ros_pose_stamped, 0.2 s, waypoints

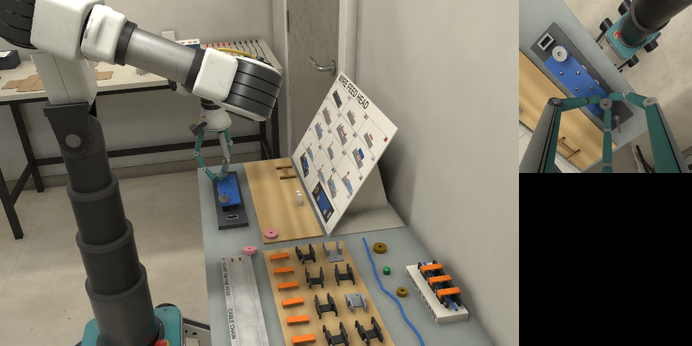R 316 95 56, 0 1 -100, -34 94 1, 21, tips 0 -16 198, 17 5 199, -12 12 200. Camera 279 -1098 715, 11 87 -49, 99 -15 -5
pose: {position: {x: 0.3163, y: 0.0951, z: 0.0557}, orientation: {x: -0.170, y: 0.985, z: 0.005, w: 0.001}}
gripper: {position: 0.0208}
thumb: {thumb_x: 0.0000, thumb_y: -0.0160, thumb_z: 0.1982}
index: {index_x: 0.0165, index_y: 0.0045, index_z: 0.1994}
middle: {middle_x: -0.0121, middle_y: 0.0124, middle_z: 0.1999}

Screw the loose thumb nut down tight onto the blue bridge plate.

pose: {position: {x: 0.3155, y: 0.0952, z: 0.0559}, orientation: {x: -0.168, y: 0.986, z: 0.004, w: 0.000}}
gripper: {position: 0.0223}
thumb: {thumb_x: 0.0000, thumb_y: -0.0170, thumb_z: 0.1972}
index: {index_x: 0.0165, index_y: 0.0065, index_z: 0.1984}
middle: {middle_x: -0.0152, middle_y: 0.0124, middle_z: 0.1989}
